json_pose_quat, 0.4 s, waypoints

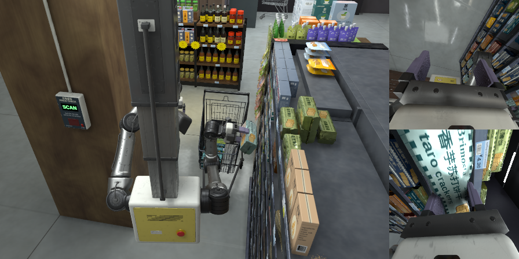R 294 -376 1391, -10 -99 -12, -1 -12 99, 49. L 557 4 1362, 0 0 -100, 0 -100 0, 94. Base. Camera -871 -154 2203, 83 2 -55, 3 -100 -1
{"right": {"position": [0.294, -0.376, 1.391], "rotation": [0.662, 0.748, -0.035, -0.034], "gripper": 0.049}, "left": {"position": [0.557, 0.004, 1.362], "rotation": [0.000, 1.000, 0.000, 0.001], "gripper": 0.094}, "base": [0.000, 0.000, 0.000]}

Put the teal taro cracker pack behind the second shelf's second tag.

{"right": {"rotation": [0.663, 0.747, -0.035, -0.035], "gripper": 0.047}, "left": {"position": [0.557, 0.005, 1.362]}, "base": [-0.095, 0.017, -0.034]}
